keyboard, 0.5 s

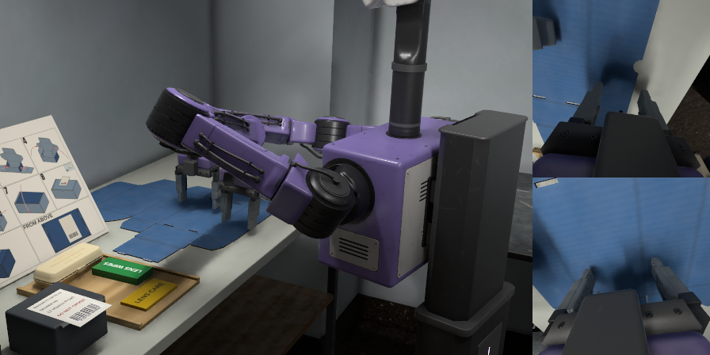R -165 607 1586, 0 100 0, -88 0 47, 94. L -58 605 1453, -6 100 4, 88 7 -47, 60. Base. Camera 1475, 0 33 95, 100 -1 0

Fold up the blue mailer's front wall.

R> f22 s1
